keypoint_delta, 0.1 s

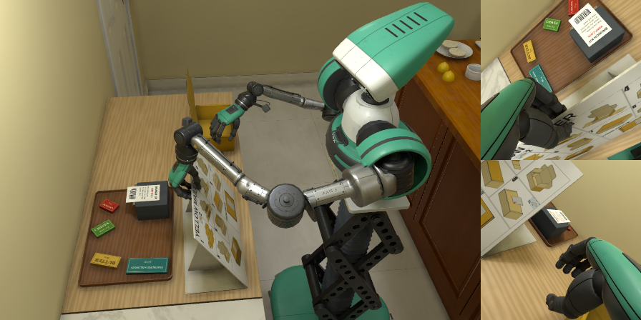R -55 1104 1366, -21 97 -15, -78 -26 -56, 42, tips 15 19 124, 21 75 126, 4 75 126, -13 75 122, -27 77 110. L -136 1001 1002, 48 88 5, 87 -48 9, 2, tips 15 -35 124, 21 -52 126, 4 -52 125, -12 -55 122, -28 -56 110. Base. Camera 2126, 0 66 75, 100 0 0

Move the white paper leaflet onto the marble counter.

R500500500497499498504501503t500499500i500499500m500500500r500500500l500500500 L500500500497502500505497501t500495500i500501500m500501500r500503500l500502500
